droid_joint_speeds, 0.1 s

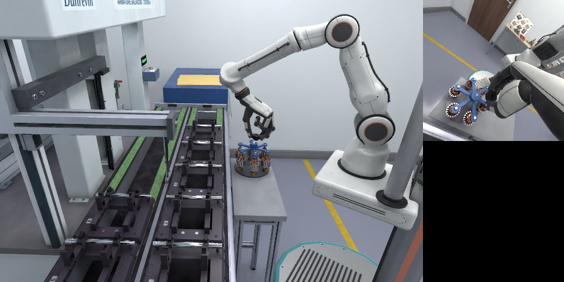R joints -17 22 99 -152 -113 21, 486 77 979, 2 5 -100, -82 -56 -4, 27, tips 22 43 176, 33 92 178, 8 92 178, -15 61 79, -31 60 72. Torso joints 523. Base. Camera -21 1088 1494, 54 -72 -44, -80 -60 1

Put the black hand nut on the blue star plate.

[0.05, 0.14, -0.08, -0.28, 0.09, -0.27, 0.91, 0.000, 0.000, 0.000, 0.000, 0.000, 0.000, 0.000, 0.000, 0.000, 0.000, 0.000, 0.000, 0.000, 0.000, 0.000, -0.001, 0.000, 0.000, 0.00]
